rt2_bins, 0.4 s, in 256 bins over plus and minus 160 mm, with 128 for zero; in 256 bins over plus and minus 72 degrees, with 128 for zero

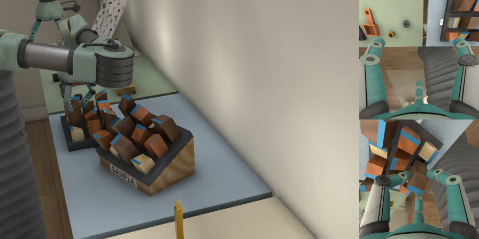R 326 -207 120, -5 19 -98, -87 47 14, 37, tips 0 -26 146, 24 12 147, -24 12 147. L 446 34 241, 0 0 -100, 0 -100 0, 142, tips 0 82 147, 71 -41 147, -71 -41 147. Base. Camera -422 -1354 681, 66 62 -43, 67 -74 -5

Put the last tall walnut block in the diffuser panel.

0 128 128 125 128 128 128 214 128 128 128 127 128 128 128 129 128 128 128 128 128 128 128 0 128 128 128 128 128 128 128 128 128 128 128 128
